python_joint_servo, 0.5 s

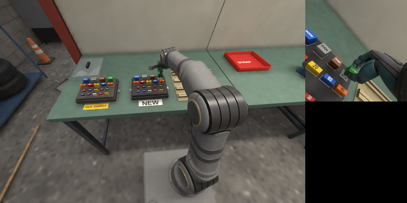R joints -16 10 -10 97 -6 31 10, 568 60 78, 10 0 -99, 99 0 10, 17, tips 13 24 104, 20 53 106, 6 54 105. Torso joints 404. Base. Camera 15 153 505, 62 -5 -78, -8 -100 0
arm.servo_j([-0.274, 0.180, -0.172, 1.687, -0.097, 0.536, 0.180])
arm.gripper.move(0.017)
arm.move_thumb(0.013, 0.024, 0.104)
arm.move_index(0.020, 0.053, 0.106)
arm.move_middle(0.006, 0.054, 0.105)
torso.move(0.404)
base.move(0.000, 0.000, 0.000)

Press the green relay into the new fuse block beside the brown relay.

arm.servo_j([-0.294, 0.195, -0.188, 1.706, -0.132, 0.515, 0.263])
arm.gripper.move(0.002)
arm.move_thumb(0.015, 0.043, 0.098)
arm.move_index(0.019, 0.042, 0.101)
arm.move_middle(0.005, 0.045, 0.101)
